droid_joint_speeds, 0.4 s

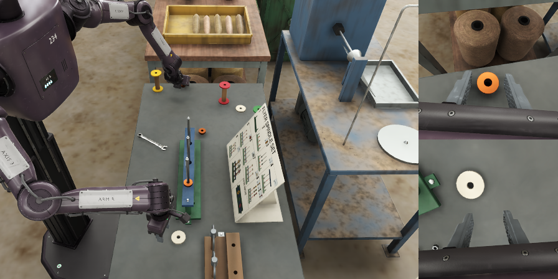R joints 45 25 -64 63 -73 -36 -66, 497 -155 71, 0 0 -100, -1 -100 0, 45. L joints 48 64 -121 58 -28 -31 13, 264 722 28, -3 71 -71, 100 4 0, 48. Torso joints 872. Base. Camera 789 -678 1124, -18 67 -72, 96 27 2

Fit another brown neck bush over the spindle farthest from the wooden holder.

[0.00, 0.00, 0.00, 0.00, 0.00, 0.00, 0.00, 0.59, 0.00, 0.00, 0.00, 0.00, 0.00, 0.01, -0.01, 1.00, 0.000, 0.000, 0.000, 0.000]
